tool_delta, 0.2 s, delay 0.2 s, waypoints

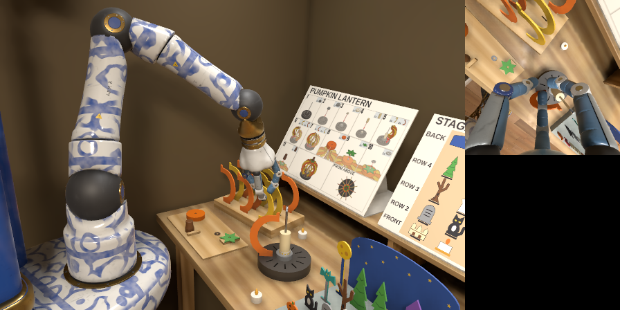R 84 437 977, 20 95 24, 76 0 -64, 18, tips 0 -17 147, 14 9 147, -15 9 147. Base. Camera 616, 0 33 95, 100 -1 0

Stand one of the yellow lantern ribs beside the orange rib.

R533483512525500425499t500500500i500499500m501499500 B500500500
